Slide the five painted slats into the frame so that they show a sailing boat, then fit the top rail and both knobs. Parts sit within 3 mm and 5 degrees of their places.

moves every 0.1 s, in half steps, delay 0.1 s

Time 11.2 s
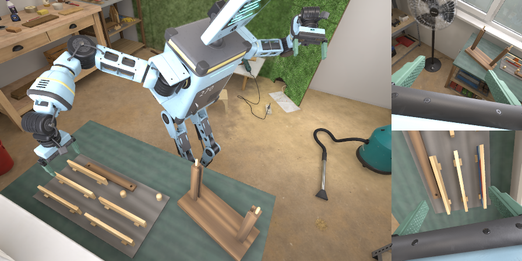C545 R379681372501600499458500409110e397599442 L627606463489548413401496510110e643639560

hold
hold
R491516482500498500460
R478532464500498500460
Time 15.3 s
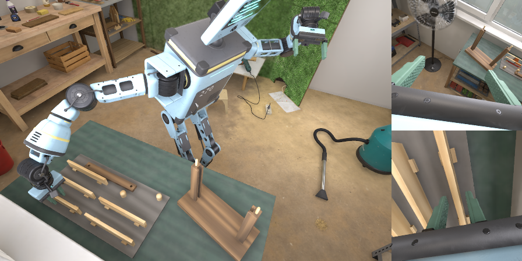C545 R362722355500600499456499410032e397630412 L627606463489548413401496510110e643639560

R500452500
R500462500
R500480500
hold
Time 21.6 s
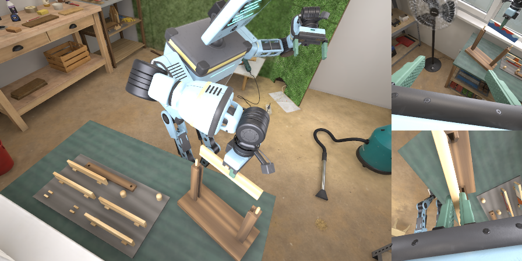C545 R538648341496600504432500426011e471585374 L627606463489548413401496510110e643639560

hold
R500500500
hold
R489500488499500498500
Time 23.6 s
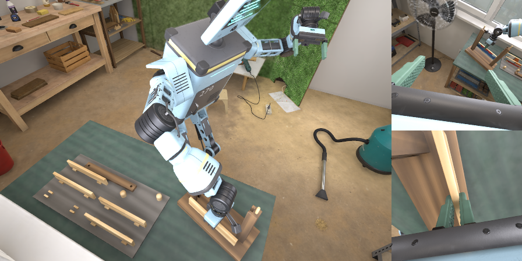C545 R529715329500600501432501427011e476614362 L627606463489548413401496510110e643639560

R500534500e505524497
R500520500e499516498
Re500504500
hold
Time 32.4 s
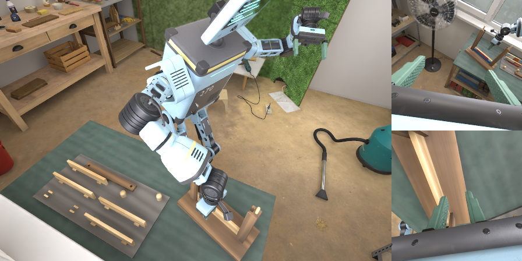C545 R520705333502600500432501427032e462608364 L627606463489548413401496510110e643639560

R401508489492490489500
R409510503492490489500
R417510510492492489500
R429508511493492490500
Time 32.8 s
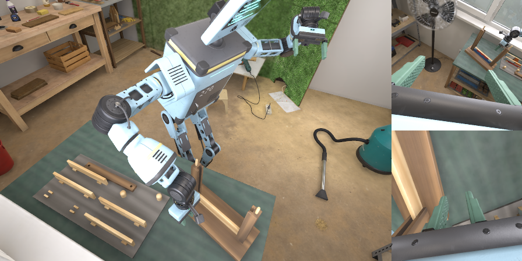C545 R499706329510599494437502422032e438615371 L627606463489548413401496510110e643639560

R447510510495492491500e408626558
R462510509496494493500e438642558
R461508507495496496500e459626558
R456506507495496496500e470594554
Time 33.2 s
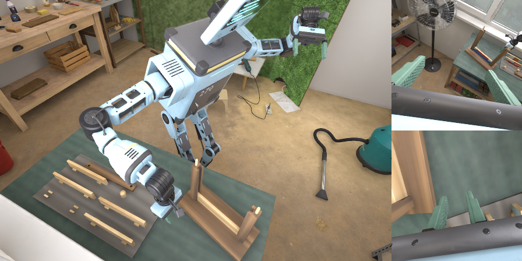C545 R487708331518598490442503419032e418640383 L627606463489548413401496510110e643638560

R442506510496494493500e468580567
R419510514493492488500e461570584
R404510515490490485500e459558597
R398510516491488487500e465548596
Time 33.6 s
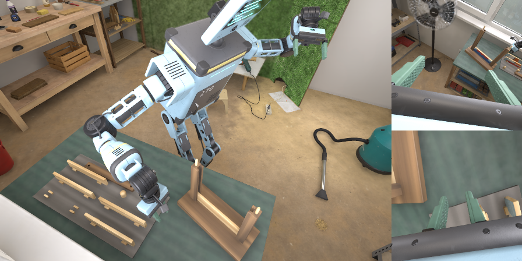C545 R475709333525596487446502416032e410659398 L627606463489548413401496510110e643639560

R401510514491488487500
R407510513491490487500
R424508511492492489500
R444506510494492492500
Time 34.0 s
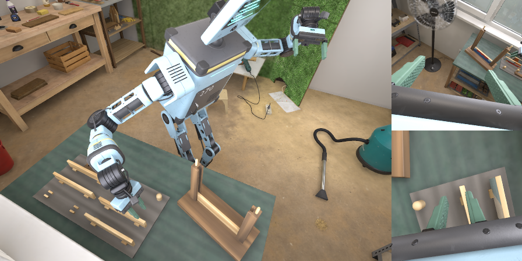C545 R453711336536592482453501412032e405668417 L627606463489548413401496510110e643639560

R469504505495494496500
R488502502499498498500
hold
hold
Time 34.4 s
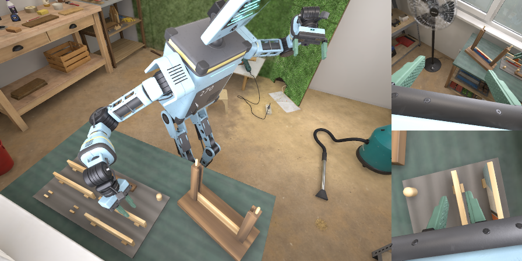C545 R445711337540589480457499410032e404670423 L627606463489548413401496510110e643639560

R502504499
R504520498
R503538496
R503548496
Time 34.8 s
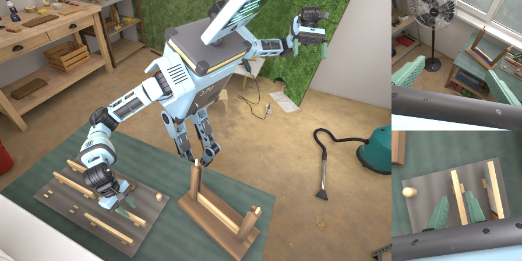C545 R446713337540589480457500410032e404670423 L627606463489548413401496510110e643639560

R502550499
R500546500
R500536500
R500520500
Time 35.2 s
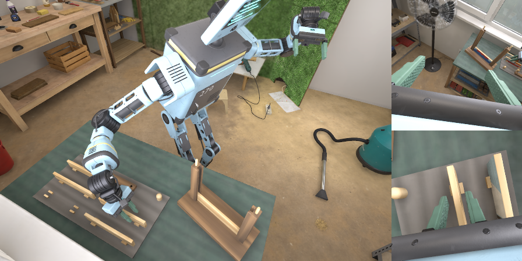C545 R446723336540589480456500410032e406673423 L627606463489548413401496510110e643639560

hold
hold
hold
R500500500500500500468
hold
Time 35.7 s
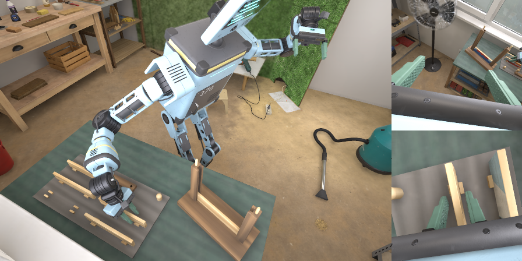C545 R446726336540589480456500410032e406674423 L627606463489548413401496510110e643639560

hold
hold
hold
hold
R500484500
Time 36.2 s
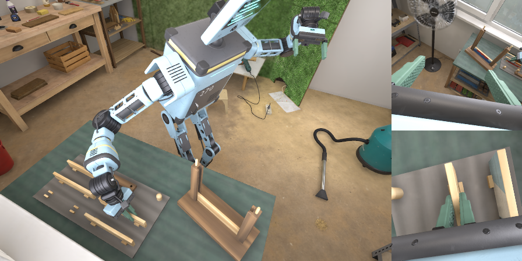C545 R446726336540589480456500410011e406674423 L627606463489548413401496510110e643639560

R500460500
R502430499
R504406500
R518396500500502500500
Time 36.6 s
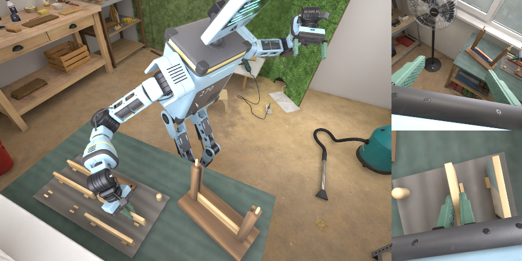C545 R446718336540589480456500410011e405671422 L627606463489548413401496510110e643639560

R538398498500504500500
R559408496501506502500
R576420494501508502500
R585428493501508502500
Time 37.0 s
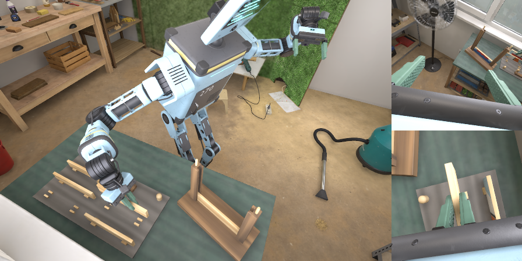C545 R453697336539590479454500411011e403665418 L627606463489548413401496510110e643639560

R588432496501508502500
R590434495500510500500
R592434494500510500500
R591434492501510502500
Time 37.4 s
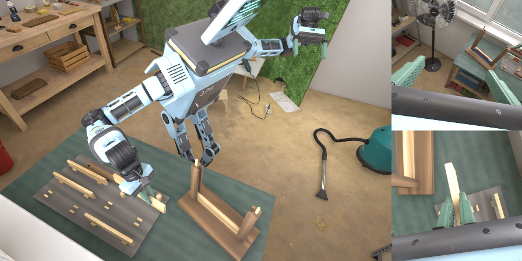C545 R472682336537590477448500414011e406657405 L627606463489548413401496510110e643639560

R590434495503510501500
R590434495502510499500
R589432493500510500500
R592432494501510502500
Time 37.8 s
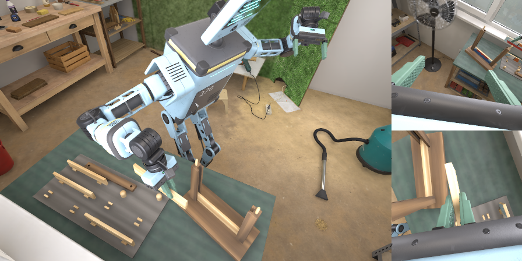C545 R492668335534591476442501418011e412643389 L627606463489548413401496510110e643639560

R590434495501510502500
R592436494500508500500
R595438495500508500500
R597448496500508500500
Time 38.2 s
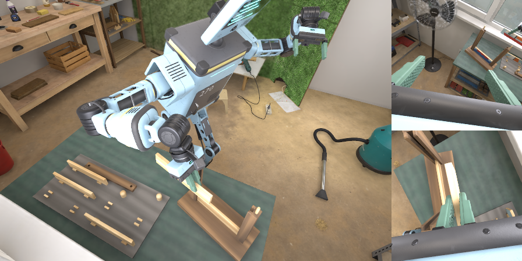C545 R511654333531592475436500423011e425622377 L627606463489548413401496510110e643639560

R602458495500506500500e589424471
R604476495500504500500e595438474
R604496495e592456478
R581516495e573474484
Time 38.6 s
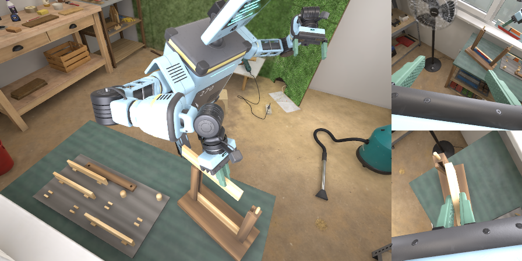C545 R533645333529592474433500426011e444605371 L627606463489548413401496510110e643639560

R544530497
R512528498
R500516500
hold
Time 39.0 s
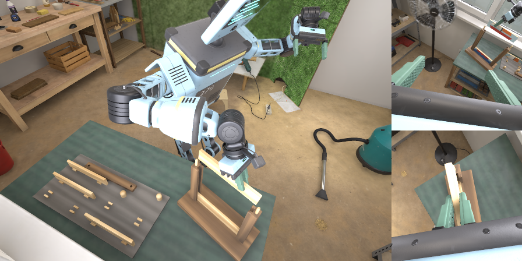C545 R545650332529592474433501426011e454602368 L627606463489548413401496510110e643638560

R500500500
hold
R498510501
R498526501
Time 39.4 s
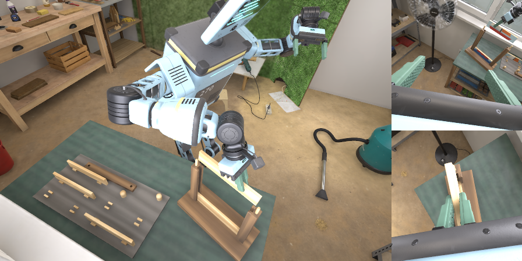C545 R545651332530592474433501426011e454602368 L627606463489548413401496510110e643638560

R498538501
R498540501503500501500
R498534501
R500524500
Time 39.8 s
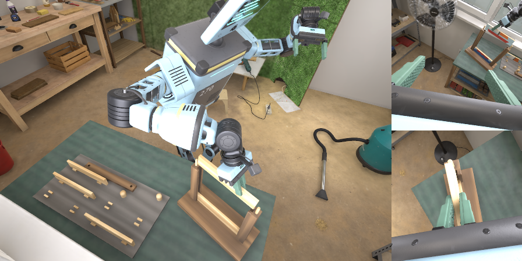C545 R544659332529592475433501426011e454604367 L627606463489548413401496510110e643638560

R502518499
R503516496
R503516496
R501514497
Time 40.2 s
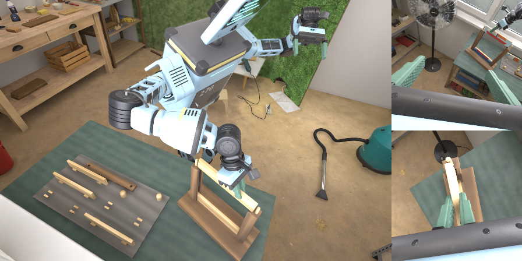C545 R545663332529592475432502426011e454605367 L627606463489548413401496510110e643638560

R500522500496500497500
R498536501494500494500
R498556501494500494500e488530495
R498572501
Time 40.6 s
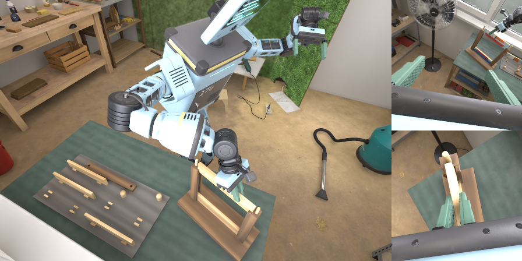C545 R544669332532591472432501426011e453607367 L627606463489548413401496510110e643638560

R500588500499500498500
R503596501
R500606500
R500604500e523536488 Le499500498
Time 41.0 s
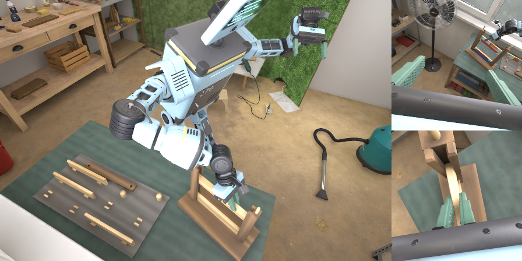C545 R544688332533590472432502426011e454613365 L627606463489548413401496510110e643639559

R500590500
R500570500
R500550500
R500534500
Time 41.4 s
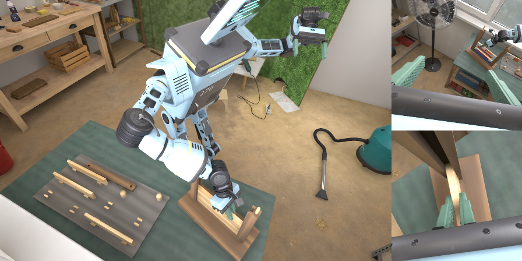C545 R544706332533590472432502427011e459620362 L627606463489548413401496510110e643639559

R500520500
hold
hold
R500502500500500500521
hold
R500500500
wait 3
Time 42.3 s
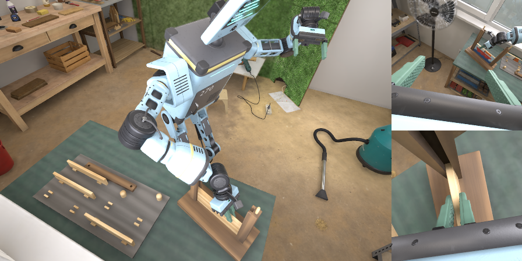C545 R544710332533590472432502427011e461622362 L627606463489548413401496510110e643639559

hold
hold
hold
hold
R500474500
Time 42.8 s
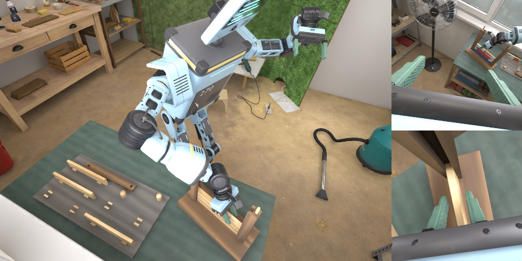C545 R544710332533590472432502427032e461622362 L627606463489548413401496510110e643639559

R497448499
R492426493
R482424483
R458446464
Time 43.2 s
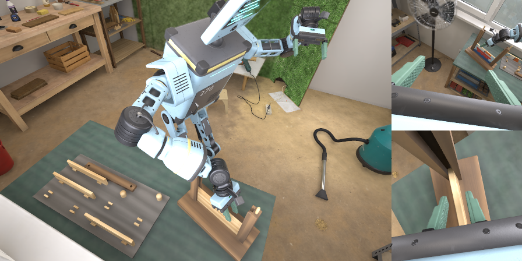C545 R544700332533590472432502427032e457618363 L627606463489548413401496510110e643639559

R432478448500498500500
R409504453499496498500
R399514468498492496500
R395522486497492499500
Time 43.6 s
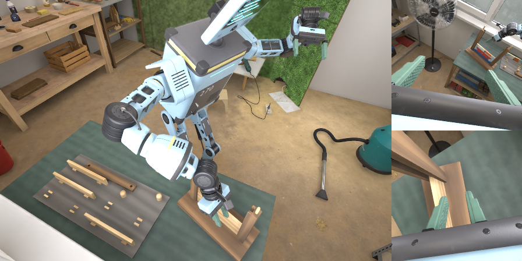C545 R531693322534590472433502426032e444619367 L627606463489548413401496510110e643639559

R394522493497492499500
R396524497498490496500
R394524497498490496500
R394524497498490496500
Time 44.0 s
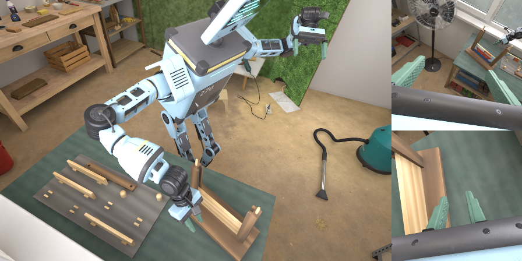C545 R508698320538588472439502421032e425629377 L627606463489548413401496510110e643639559

R394524497496490497500
R394524497496490497500e446550565
R394524497499490498500e459542558
R394524497499490498500e467540554
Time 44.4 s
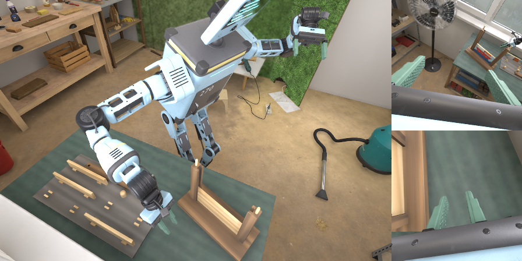C545 R485703319543586473444501417032e411642391 L627606463489548413401496510110e643639559

R396522497496490497500e473536551
R394524497496490497500
R394524497498490496500
R399522497498490496500
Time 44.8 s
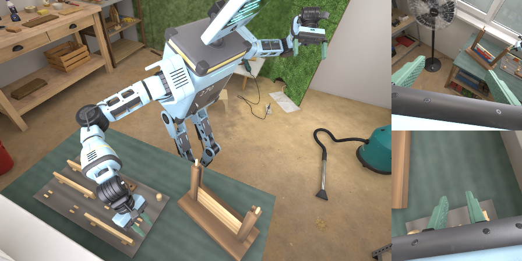C545 R462708318546585474450500413032e405650402 L627606463489548413401496510110e643639559

R408520497498492496500
R428516497497494499500
R450510500497496499500
R475506500500498500500
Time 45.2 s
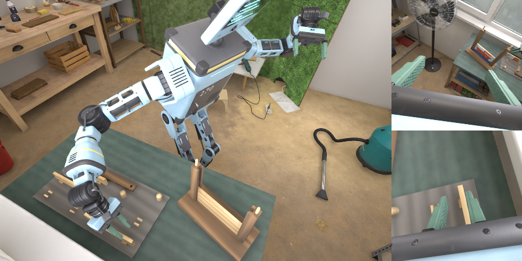C545 R443712317550583475456500410032e403654407 L627606463489548413401496510110e643639559

R490502498
hold
hold
R500520500
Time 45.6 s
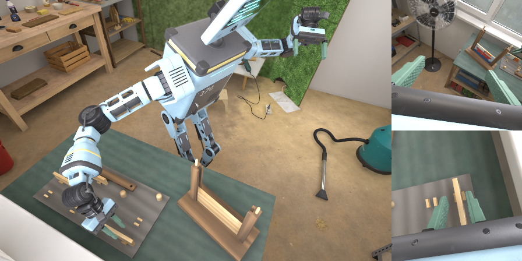C545 R439712317550583476456500410032e404655407 L627606463489548413401496510110e643639559

R502542499
R502552499
R502550499
R498546501
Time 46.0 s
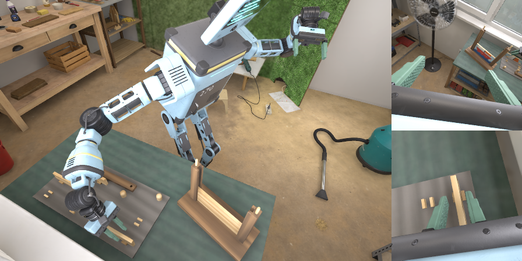C545 R439719317550583476456500410032e405657406 L627606463489548413401496510110e643639559

R498538501
R500522500
hold
hold
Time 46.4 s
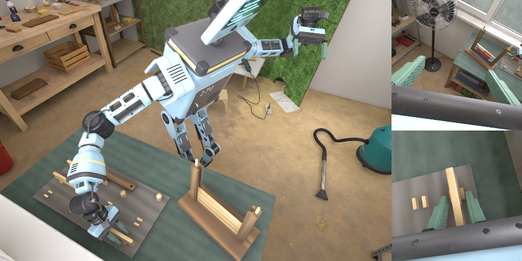C545 R439727317550583475456500410032e407659405 L627606463489548413401496510110e643639559

hold
R500500500500500500468
hold
hold
hold
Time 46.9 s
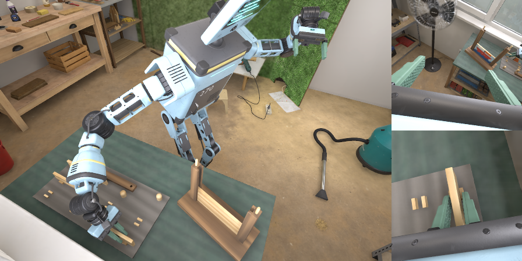C545 R439727317550583475456500410014e407659405 L627606463489548413401496510110e643639559

hold
hold
R500486500
R500460500
R501432502
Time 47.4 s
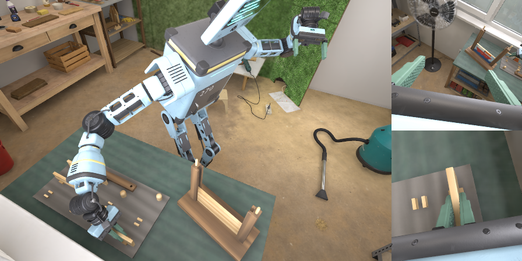C545 R439726317550583475456500410011e406659405 L627606463489548413401496510110e643639559

R504410503
R517400502
R537402505500502500500
R557412506501506502500
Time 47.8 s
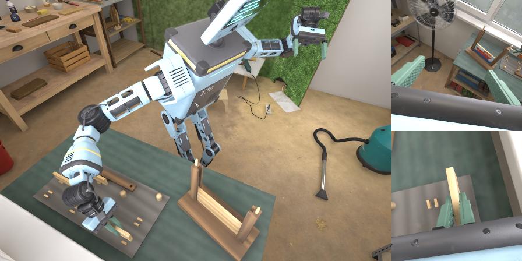C545 R441709318550583475456500410011e403653407 L627606463489548413401496510110e643639559

R573424509501508502500
R583432510501508502500
R587438510500508500500
R589440509500508500500
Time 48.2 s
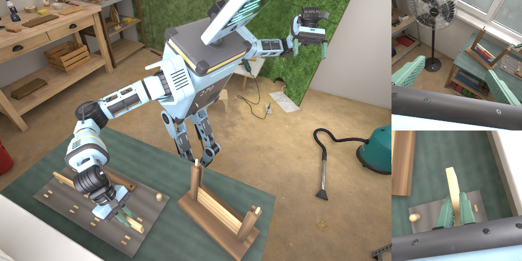C545 R456692320548584473452500412011e402649407 L627606463489548413401496510110e643639559

R591440508501510502500
R592440510501510502500
R590438511502508499500
R590440511502508499500
